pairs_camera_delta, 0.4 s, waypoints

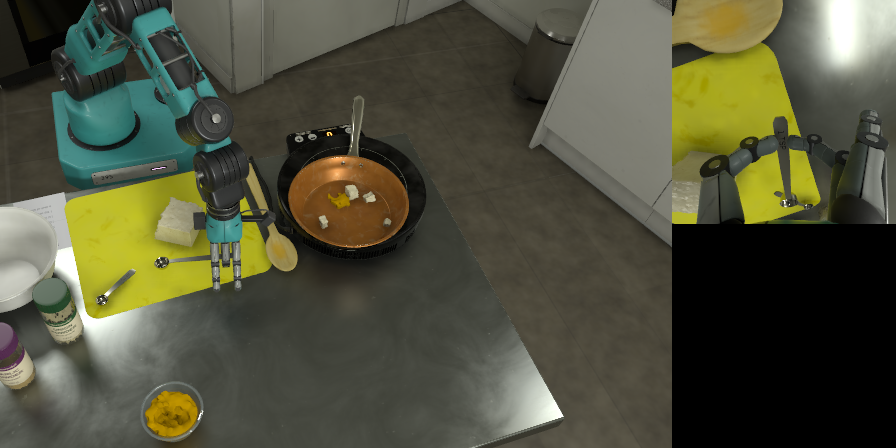R -212 64 1268, -8 72 69, 15 70 -70, 7, tips 0 -13 108, 19 77 116, 0 9 109, -19 76 116. Camera 2001, 9 -62 -78

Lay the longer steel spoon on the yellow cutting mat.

position x=+16 y=+22 z=-93 rotation rx=-6.6 ry=+12.7 rz=-6.2 grip=-7 thumb thumb_x=+0 thumb_y=+2 thumb_z=-1 index index_x=+0 index_y=+1 index_z=-1 middle middle_x=+0 middle_y=-4 middle_z=-2 ring ring_x=+0 ring_y=+0 ring_z=+0
